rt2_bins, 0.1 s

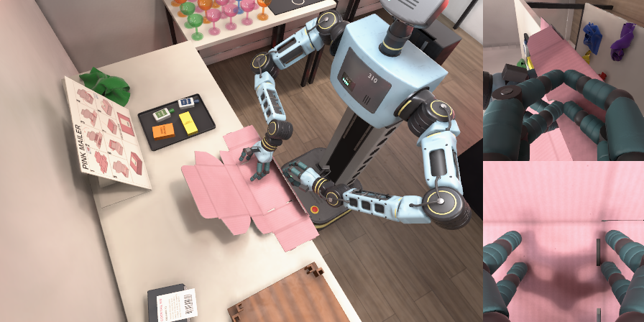R 506 -37 846, 47 -3 -88, -7 -100 0, 80, tips 19 -48 131, 19 48 131, -19 49 131, -19 -48 131. L 394 57 882, 21 -88 -42, -7 41 -91, 0, tips 19 7 130, 19 -6 131, -19 -6 130, -19 7 130. Base. Camera 836 417 1886, -26 -42 -87, -86 50 2

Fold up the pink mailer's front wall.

0 128 128 128 128 128 128 71 128 128 128 128 128 128 128 128 128 128 128 128 131 127 127 131 136 130 255 128 128 128 128 128 128 128 128 128 128 128 128 128 128 128
